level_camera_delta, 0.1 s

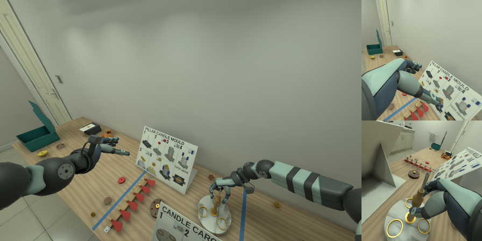R 172 596 293, -26 85 -46, -87 0 49, 38, tips 12 14 104, 20 65 105, 5 64 105, -8 34 55. L -218 306 328, 60 55 58, 70 0 -72, 81, tips 13 10 103, 18 -89 104, 3 -89 105, -11 -90 102. Base. Camera 746, 0 51 86, 100 0 0

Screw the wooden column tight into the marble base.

R500500500500500500491t500504500i500495500m500495500r500500500 L500500500500500500500 B500500500
